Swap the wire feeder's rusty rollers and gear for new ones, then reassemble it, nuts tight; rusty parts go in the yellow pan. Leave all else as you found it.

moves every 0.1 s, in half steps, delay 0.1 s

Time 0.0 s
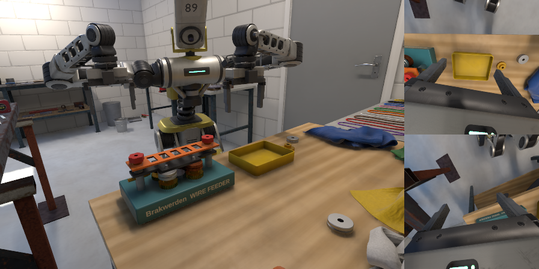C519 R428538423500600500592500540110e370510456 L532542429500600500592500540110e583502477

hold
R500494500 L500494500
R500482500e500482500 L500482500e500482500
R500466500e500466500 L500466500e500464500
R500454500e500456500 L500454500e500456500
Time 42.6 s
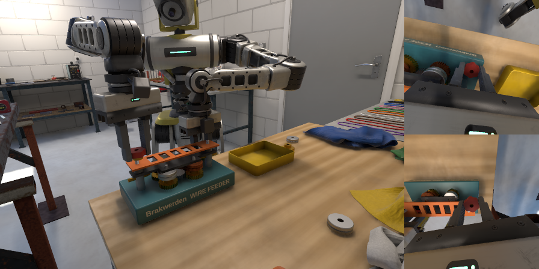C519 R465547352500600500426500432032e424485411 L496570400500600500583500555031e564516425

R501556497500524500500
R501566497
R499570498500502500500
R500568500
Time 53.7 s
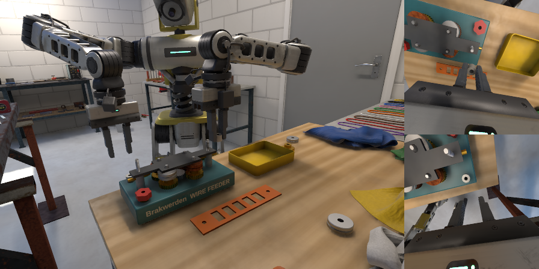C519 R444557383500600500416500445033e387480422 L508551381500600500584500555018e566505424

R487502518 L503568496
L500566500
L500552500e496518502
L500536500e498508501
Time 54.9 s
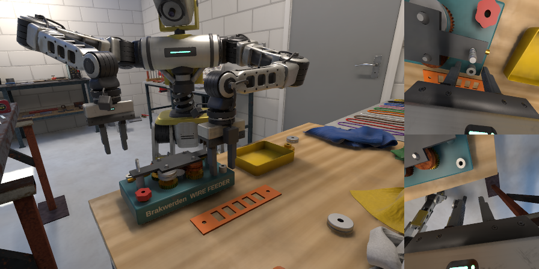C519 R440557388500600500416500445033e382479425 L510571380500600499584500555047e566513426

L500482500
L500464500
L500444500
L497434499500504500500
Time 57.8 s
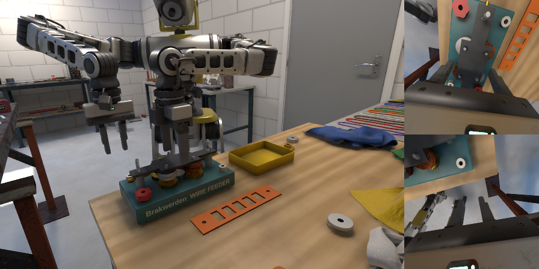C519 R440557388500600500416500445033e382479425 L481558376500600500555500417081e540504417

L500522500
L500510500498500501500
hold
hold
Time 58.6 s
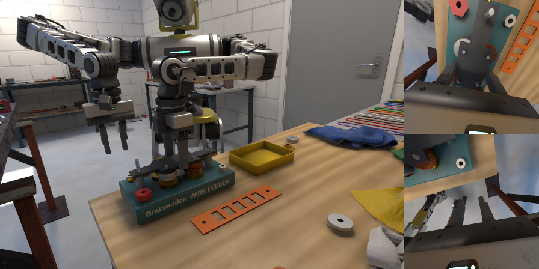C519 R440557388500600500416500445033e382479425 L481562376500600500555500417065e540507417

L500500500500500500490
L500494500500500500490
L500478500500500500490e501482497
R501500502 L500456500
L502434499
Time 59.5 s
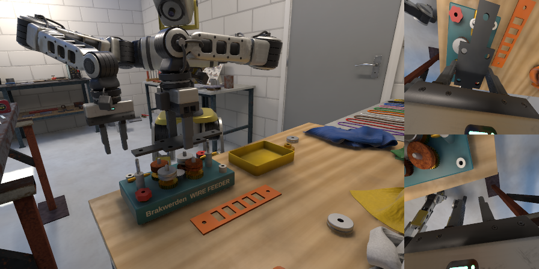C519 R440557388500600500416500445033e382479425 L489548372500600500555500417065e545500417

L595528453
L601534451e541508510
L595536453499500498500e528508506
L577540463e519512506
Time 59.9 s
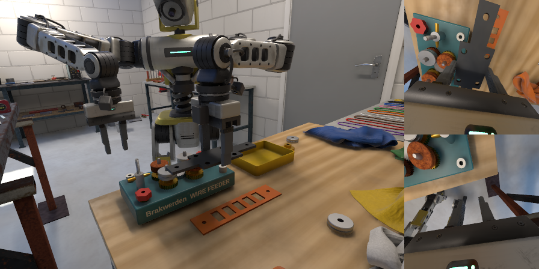C519 R440557388500600500416500445033e382479425 L507555362500600500555500417065e552502418

L553550473
L527562486
L507570496
L498574501
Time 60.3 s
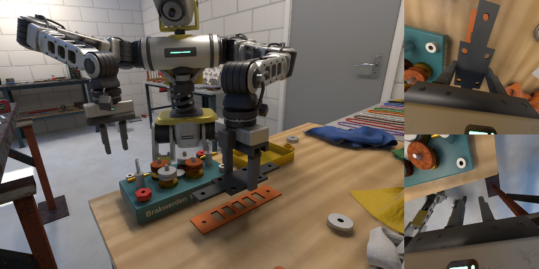C519 R440557388500600500416500445033e382480425 L517568358500600500555500417065e554506420

L498566501
L498550501
L500530500
L498510501
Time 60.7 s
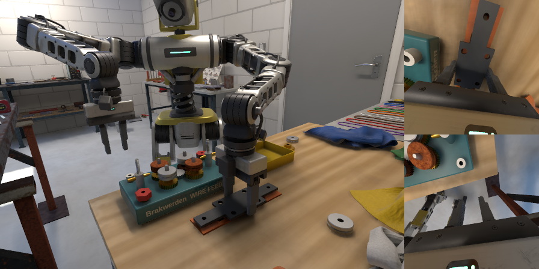C519 R440557388500600500416500445033e382480425 L517581358500600500555499417065e551514420

hold
hold
L500504500500500500510
L500504500500500500509
hold
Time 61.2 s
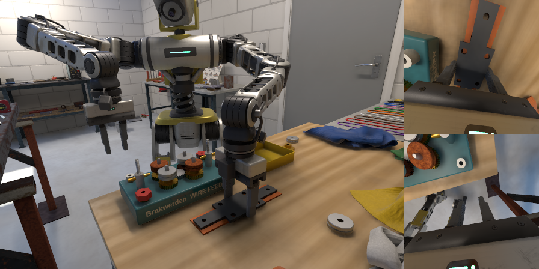C519 R440557388500600500416500445033e382480425 L517582358500600500555500416076e550515420

hold
R496500497 L500496500
R486500491 L500482500
R473500482e490498507 L500462500
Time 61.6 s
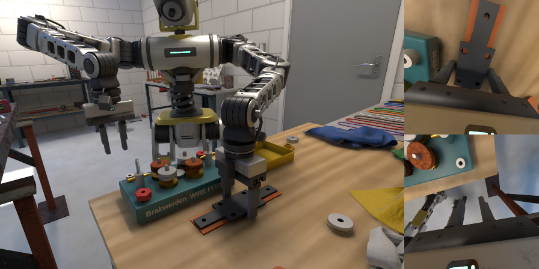C519 R439557387500600500416500445033e382480425 L517580358500600500555500417074e551514420

R456500471e485502510 L500440500
R441500460e480506513 L498428501500502500500
R435502457e480510513 L493428504500508500500
R441500460500498500500e485508510 L474436511500524500500
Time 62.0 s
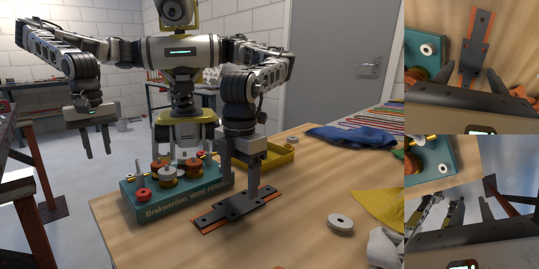C519 R427557380500600500416500445033e378481428 L516566358500600499553499415074e554507420

R459500474e490504507 L445448519500552500500
R477500485 L418460529502576499500e470474490
R490500494 L406470535502590499500
L402476537500596500500
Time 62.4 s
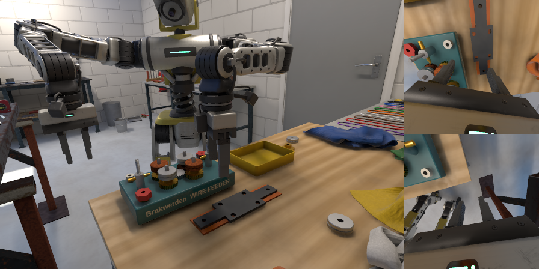C519 R421557376500600500417500444033e377481428 L503557363500600500513499401074e551503418

L401484539500598500500
L398490539500598500500
L398498537500598500500e431492493
L411506532500586500500
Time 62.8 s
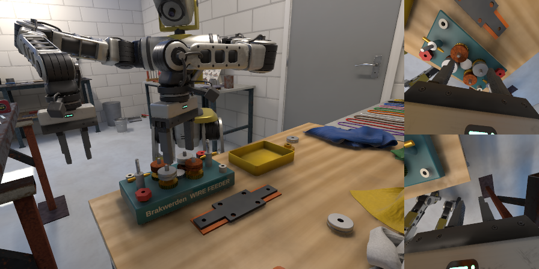C519 R421557376500600500417500445033e376481428 L481554371500600499443500418074e540502416

L442514523500556500500
L472516512500528500500
hold
L498502501501502502500
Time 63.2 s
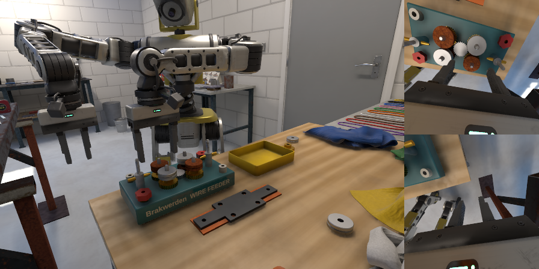C519 R421557376500600500417500444033e376482428 L470557376500600499417500445074e530502416

hold
L500500500500500500500
hold
hold
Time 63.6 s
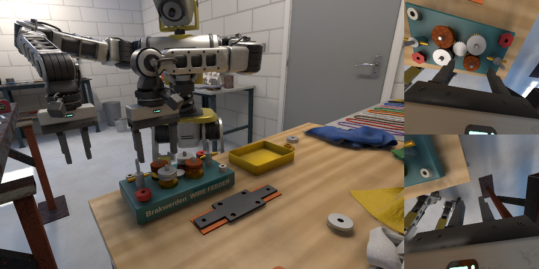C519 R421557376500600500417500444033e376482428 L470557376500600500416500445074e530502416

L501510497500500500484
L501520497
L500528500
L500528500502498499500
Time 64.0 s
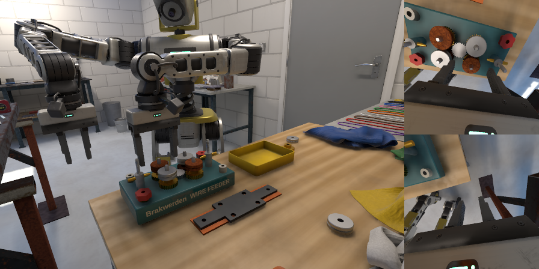C519 R421557376500600500417500445033e376482428 L470560375500600500416500445074e530503417

L500524500
L500518500500500500500
L500510500
hold
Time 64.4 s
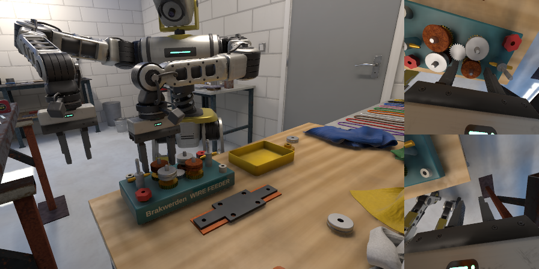C519 R421557376500600500417500445033e376482428 L470565375500600500417500445058e529506417

hold
hold
L500500500500500500460
L500500500500500500460
L500500500500500500460
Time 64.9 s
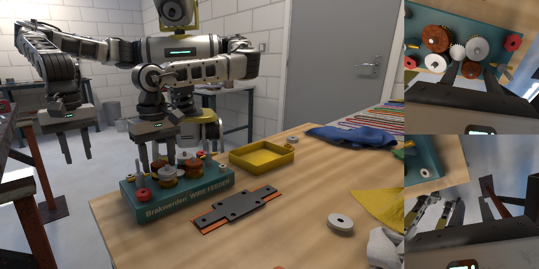C519 R421557376500600500417500445033e376482428 L470565375500600500417501445043e529506417

L500500500500500500490
L500492500500500500490
L500476500500500500490
R500500500 L500450500
L501426502498498501500
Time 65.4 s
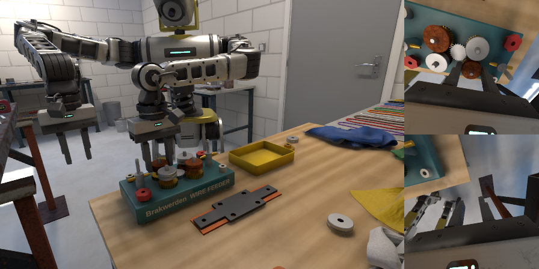C519 R421557376500600500417500445033e376482428 L470563375501600501417501445043e529505417

L518424509498486501500e526458493
L544436525500468500500
L572466539502450499500
L592488552502434499500
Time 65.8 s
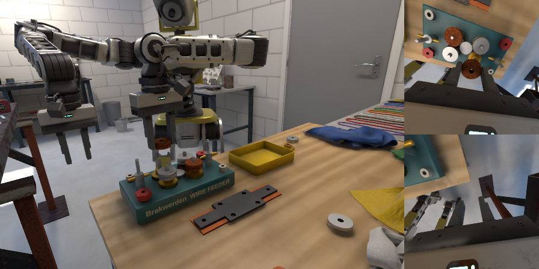C519 R421557376500600500417500445033e376482428 L475549378500600499424500435043e536498416

L602498558502426499500
L604496559501424502500
L602506558503424501500e610506544
L598522555502428499500
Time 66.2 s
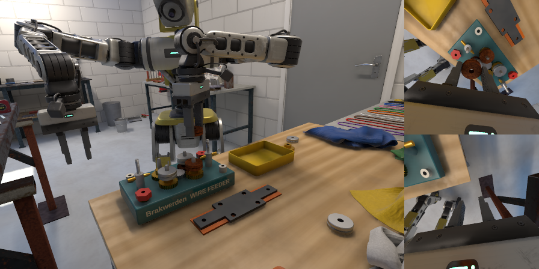C519 R421557376500600500417500444033e376482428 L496547389500600499467499406043e560500421

L592542552502432499500
L586560550502436499500
L583568547502438499500
L583570547502438499500
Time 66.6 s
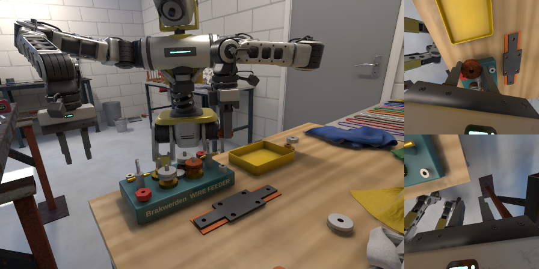C519 R421557376500600500417500445033e377481428 L518557402500600500523500403043e584505437

L569564539500448500500
L544550525500468500500
L522530513500484500500
hold
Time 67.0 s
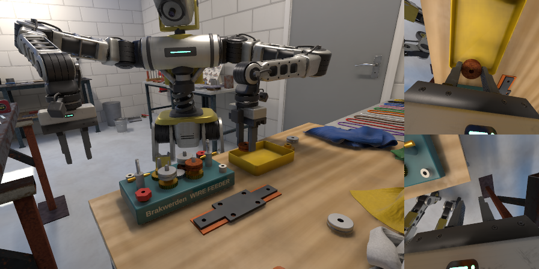C519 R421557376500600500417500445033e377481428 L530568409500600500552500415043e592509446

hold
hold
hold
L500500500
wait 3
L501512497502500499500
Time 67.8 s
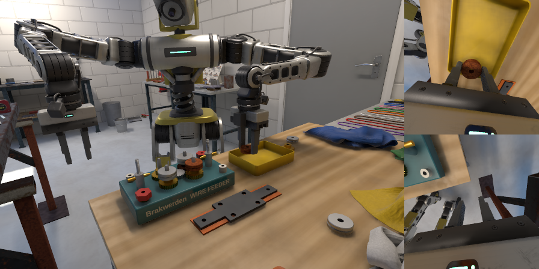C519 R421557376500600500417500445033e377481428 L531570409500600500554500416043e593509447

L500526496
L501536497
L502540499
L500534500
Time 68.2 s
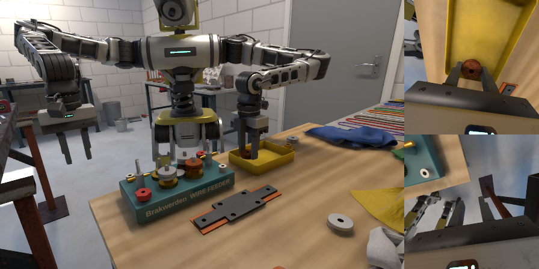C519 R421557376500600500417500444033e377481428 L532576409500600501554500416043e592512447

L500522500
L500510500
hold
hold
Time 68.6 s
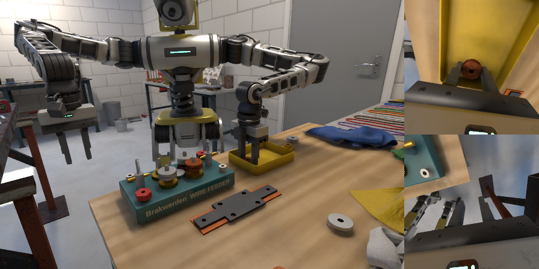C519 R421557376500600500417500444033e377481428 L532580409500600501554500416043e591514447

L500502500500498500519
hold
L500502500500500500500
hold
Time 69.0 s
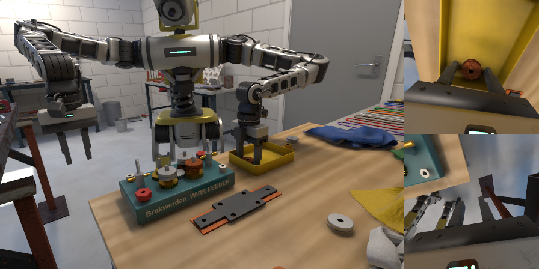C519 R421557376500600500417500445033e377481428 L532581409500600501555500416062e591514447

L500492500
L500478500e503484496
L502462495
L503448489499496503500
L514452470498488505500
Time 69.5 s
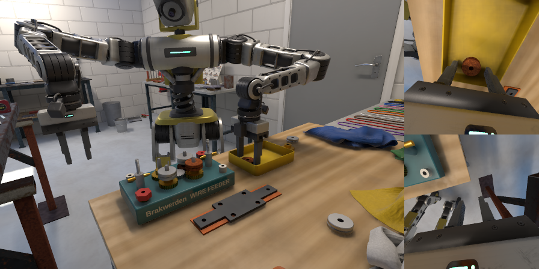C519 R421557376500600500417500445033e377482428 L532576408500600500555500416062e592511446

L527472439495480507500
L538492416491472509500
L541500405490468512500
L543502399488468511500
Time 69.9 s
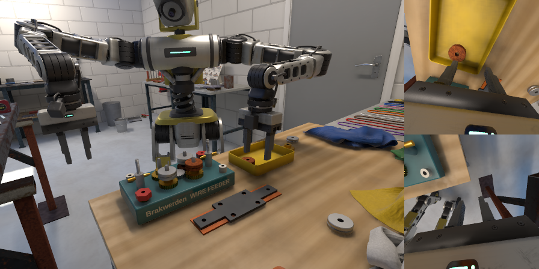C519 R421557376500600500417500445033e377482428 L537569396495600496566501425062e593509447

L545504398487466509500
L546504398485466510500e483504480
L546506398485466510500e481498476
L546504398484466508500e474504471
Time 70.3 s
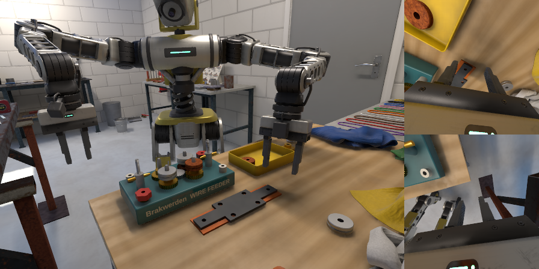C519 R421557376500600500417500445033e376481428 L547570374489598486583501444062e590510444

L546504398485466506500e466510468
L548504397484466504500e458508463
L548506397482466505500e450506456
L539508415486472503500
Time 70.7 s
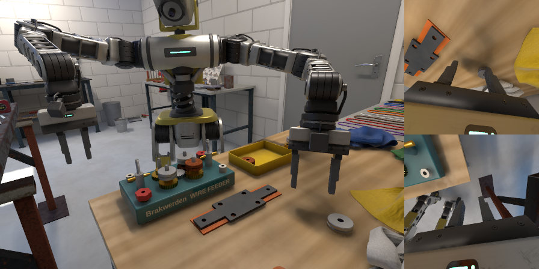C519 R421557376500600500417500445033e376482428 L558571349490595470595501470062e580511434

L523514448491484500500
L510514475495492498500
hold
hold
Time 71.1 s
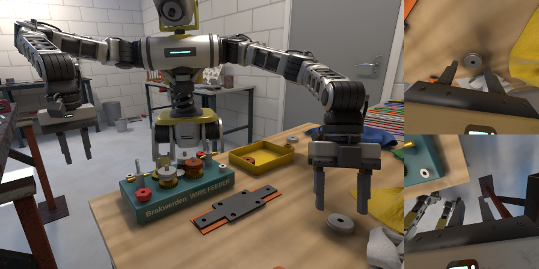C519 R421557376500600500417500445033e377482428 L563574339492593464598500481062e574513430

hold
hold
hold
L502516499498502501500
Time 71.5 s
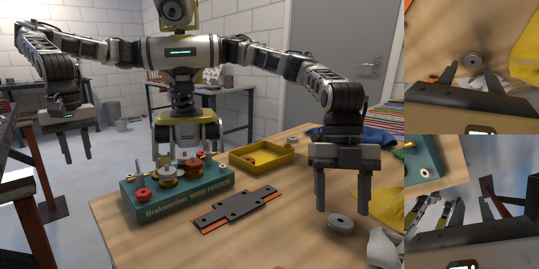C519 R421557376500600500417500445033e377482428 L563574339493593464598500481062e574513430

L503530496
L501534497
L500528500
L498516501
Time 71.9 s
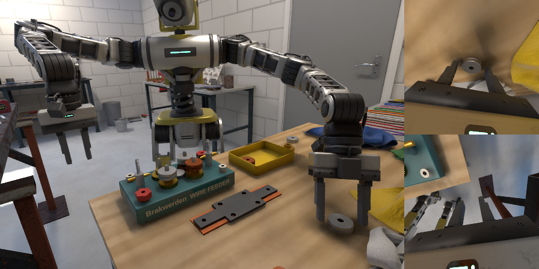C519 R421557376500600500417500445033e377482428 L563580339492593463598500480062e572516430

L500506500
hold
hold
L500500500500500500460
L500500500500500500460
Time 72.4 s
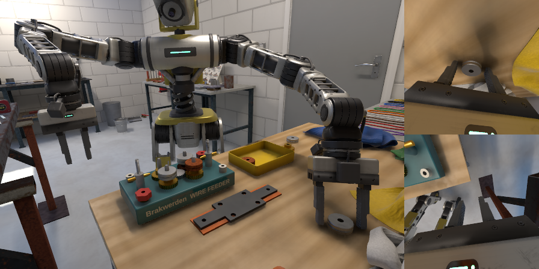C519 R421557376500600500417500445033e377482428 L563581339492593463598500480059e572516430

L500500500500500500460
L500500500500500500490
R497500499 L496496502500500500490
R488500490 L481482507500496500490
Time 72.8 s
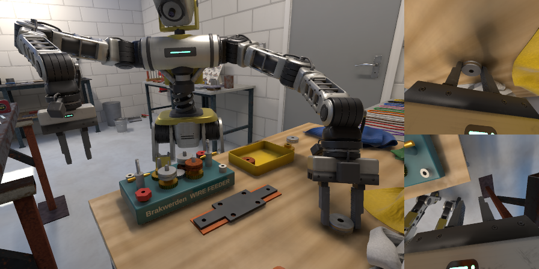C519 R421557376500600500417500444033e377482428 L563581339492593463598500480043e572516430

R477500485 L461464516500490500500
R471500483 L432460526500484500500
R473500482 L414462533500478500500
R485498488 L404464536500476500500
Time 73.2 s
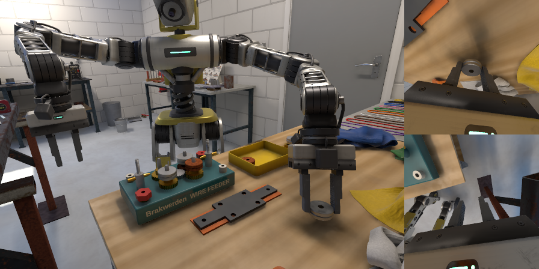C519 R416557372500600500417500444033e376482429 L552574343496593463599500489043e576514432

R494498496 L402466537500476500500e490484489
L402468537501476502500e479484481
L404466536501476502500e470488477
L402468537500476500500e463494476
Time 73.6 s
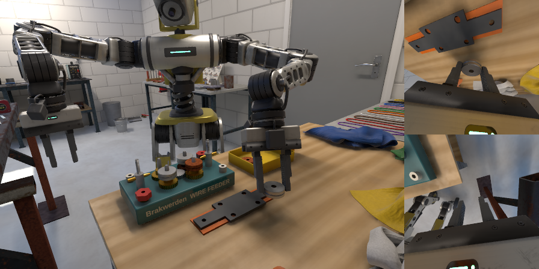C519 R415557371500600500417500444033e376483429 L529566352503593463600500509043e572511428

L402466537500476500500e455492474
L403468539500476500500e444492470
L405468538500476500500e441490472
L403468539501476502500
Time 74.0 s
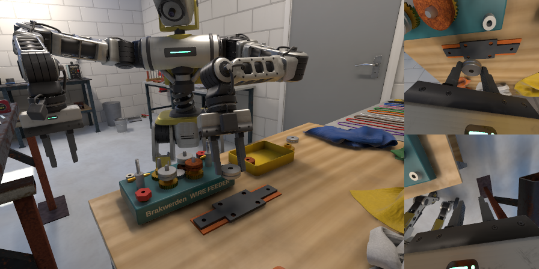C519 R415557371500600500417500445033e376483429 L510560360510593463597500525043e564509424

L402470537501476502500
L402476537500476500500
L401482539500476500500
L399488540498476501500
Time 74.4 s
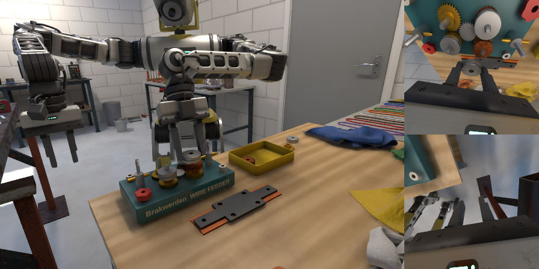C519 R415557371500600500417500445033e376483429 L486554369517593466590500544043e542508418

L405496538498478501500e408494496
L432506526500484500500
L464510514500492500500
L488510506
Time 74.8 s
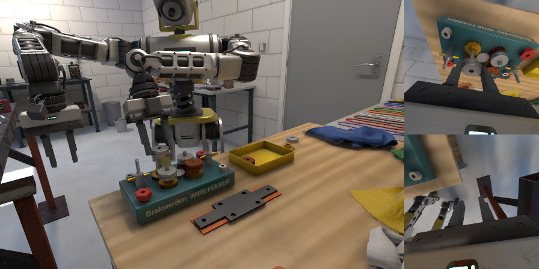C519 R415557372500600500417500445033e376483429 L471554375521592468584500555043e528507417

hold
hold
hold
L502506499500498500500
L502516499
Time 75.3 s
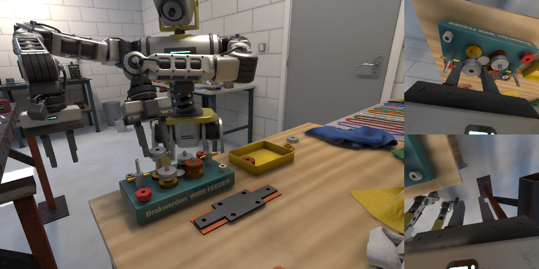C519 R415557371500600500417500444033e376483429 L470555375520593468584500555043e527508418

L502526499
L500532500
L500534500
L500528500
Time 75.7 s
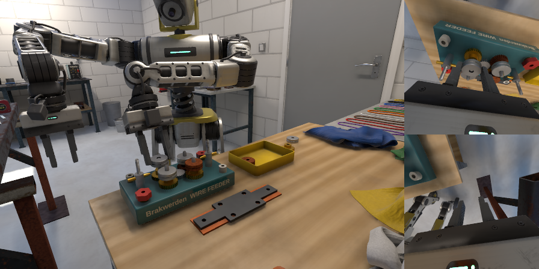C519 R415557372500600500417500445033e376483429 L471561375521593468583500556043e527511418

L500516500
hold
hold
L500504500501500502515
hold
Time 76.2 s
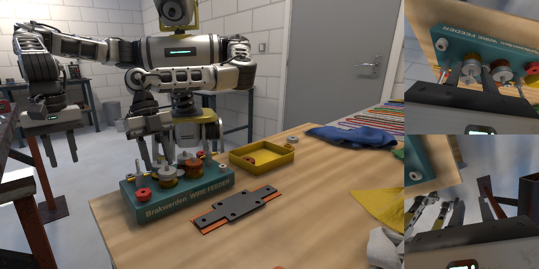C519 R415557372500600500417500445033e376483429 L471564375521592468583500555043e526513419

hold
hold
L500496500
L500484500
